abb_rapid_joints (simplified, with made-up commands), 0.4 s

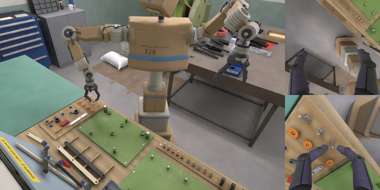R joints 69 93 -120 123 -43 -24 13, 135 -474 43, 0 0 -100, -10 99 0, 22, tips 0 -20 146, 0 19 147. L joints 142 14 -147 71 -73 58 -140, 446 308 434, 0 0 -100, 0 -100 0, 126, tips 0 75 146, 0 -74 147. Torso joints 598. Base. Camera 1176 -151 900, -79 3 -61, 2 100 3
T_ROB_R: MoveAbsJ [69.2,93.4,-119.7,122.5,-43.5,-23.7,12.7], v10, fine, tool0;
T_ROB_R: g_MoveTo 22.0;
T_ROB_R: Set_thumb [0.0,-19.6,146.0];
T_ROB_R: Set_index [0.0,19.0,146.7];
T_ROB_L: MoveAbsJ [141.8,14.2,-146.7,71.3,-73.4,58.5,-140.3], v10, fine, tool0;
T_ROB_L: g_MoveTo 126.1;
T_ROB_L: Set_thumb [0.0,74.5,146.0];
T_ROB_L: Set_index [0.0,-74.0,146.6];
Set_torso [597.7];
Set_base [0.0,0.0,0.0];

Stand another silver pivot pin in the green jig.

T_ROB_R: MoveAbsJ [67.2,90.7,-121.4,120.2,-39.5,-24.1,12.5], v40, fine, tool0;
T_ROB_R: g_MoveTo 22.3;
T_ROB_R: Set_thumb [0.0,-19.7,146.0];
T_ROB_R: Set_index [0.0,19.8,146.8];
T_ROB_L: MoveAbsJ [141.9,14.2,-146.6,71.3,-73.5,58.4,-140.3], v10, fine, tool0;
Set_base [0.2,0.1,0.0];
